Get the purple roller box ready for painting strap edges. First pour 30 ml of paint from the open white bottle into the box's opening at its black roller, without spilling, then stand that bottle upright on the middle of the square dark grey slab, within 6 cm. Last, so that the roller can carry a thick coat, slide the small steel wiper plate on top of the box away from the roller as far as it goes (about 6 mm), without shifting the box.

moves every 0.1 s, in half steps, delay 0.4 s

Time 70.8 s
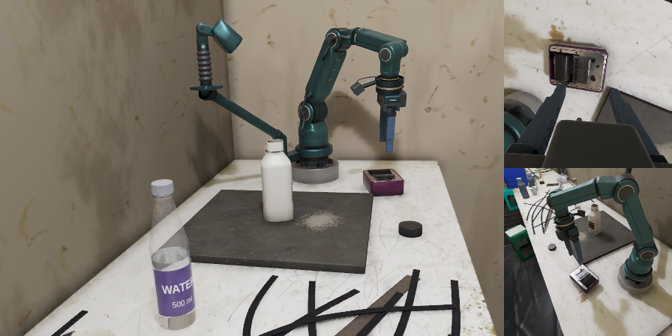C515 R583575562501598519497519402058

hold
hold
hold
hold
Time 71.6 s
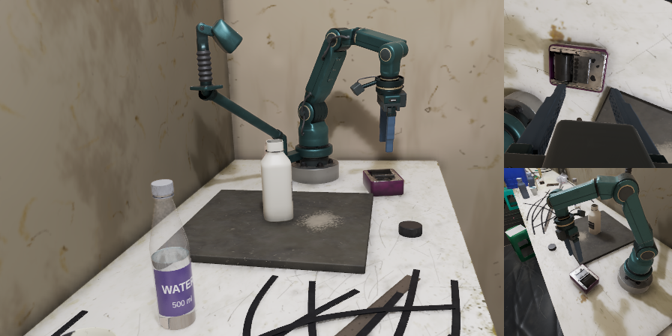C515 R583575562501598519497519402058

done
